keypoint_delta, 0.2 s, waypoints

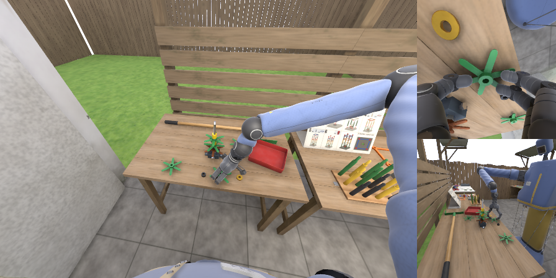R 65 671 428, -29 95 13, -64 -9 -76, 49, tips 0 -39 159, 15 36 160, -15 30 160. Base. Head 1 43. Camera 690, 0 68 73, 100 0 0

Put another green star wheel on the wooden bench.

R500487501494500493505501508t500507499i500494500m500500500 B500500499 E499500
